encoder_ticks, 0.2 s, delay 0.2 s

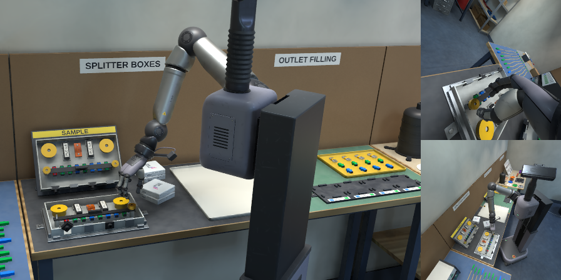R joints 123 17 21 124 133 -13 151, 373 -6 92, 0 0 -100, 32 95 0, 34, tips 11 16 104, 20 62 105, 6 62 105, -8 34 52. Torso joints 834. Base. Camera -512 1246 857, 42 -83 -36, -88 -47 6
3443,2236,2286,3457,3566,1905,3764,34,11,16,104,20,62,105,6,62,105,-8,34,52,834,0,0,2048

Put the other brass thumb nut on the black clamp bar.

3446,2241,2288,3459,3572,1910,3758,34,11,15,104,20,62,105,6,63,105,-8,34,54,834,0,0,2048
